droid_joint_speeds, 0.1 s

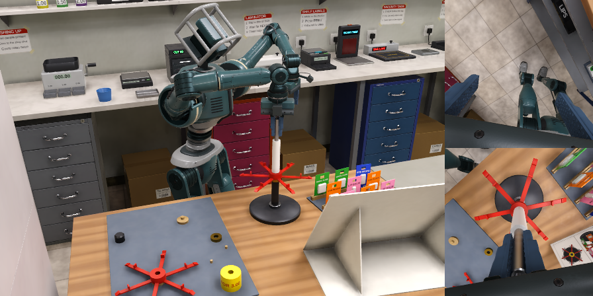R joints 131 39 -118 85 -59 93 104, 489 -233 325, 0 0 -100, 91 42 0, 14. L joints -20 127 31 129 -59 74 -129, 328 257 245, 0 0 -100, 0 -100 0, 110. Torso joints 489. Base. Camera 1074 -1482 907, -49 76 -42, 85 53 -3

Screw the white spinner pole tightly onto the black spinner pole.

[0.10, -0.04, -0.15, 0.00, 0.09, -0.08, 1.30, 1.00, 0.00, 0.00, 0.00, 0.00, 0.00, 0.00, 0.00, 0.00, 0.000, 0.000, 0.000, 0.00]
